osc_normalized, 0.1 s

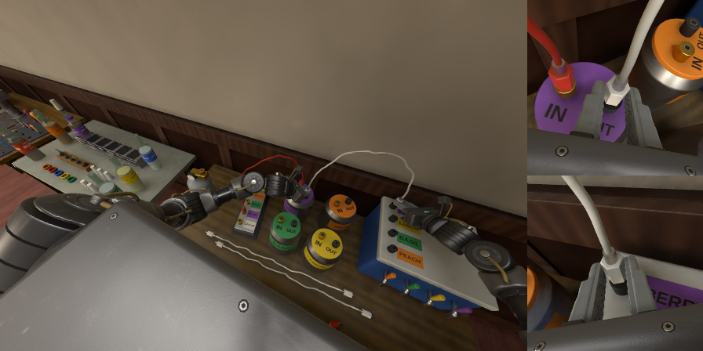R 701 -279 992, 74 45 -50, 52 -85 0, 21. L 592 79 971, 62 -45 -65, -58 -81 1, 21. Base. Camera 118 36 1611, 56 30 -77, 47 -88 0

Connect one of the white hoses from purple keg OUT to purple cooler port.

[0.000, -0.003, -0.056, -0.016, 0.031, -0.001, 1.00, 0.001, 0.006, -0.051, 0.015, 0.023, 0.000, 1.00, 0.000, 0.000, 0.000]
